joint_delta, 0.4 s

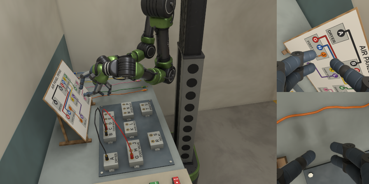R joints -43 8 93 -25 -82 -143, 425 43 71, -17 -16 -97, -98 -3 18, 23, tips 0 -20 146, 12 20 147, -12 19 147. L joints 54 -14 139 71 -77 107, 431 404 324, 71 5 -70, 64 -45 62, 22, tips 0 20 146, 12 -19 147, -12 -19 146. Torso joints 724. Base. Camera 145 1214 822, 4 -84 -54, -100 -2 -6

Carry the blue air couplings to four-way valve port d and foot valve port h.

R499499502500499501501t500500500i500500500m500500500 L502499501501499499501t500500500i500500500m500500500 B513457375
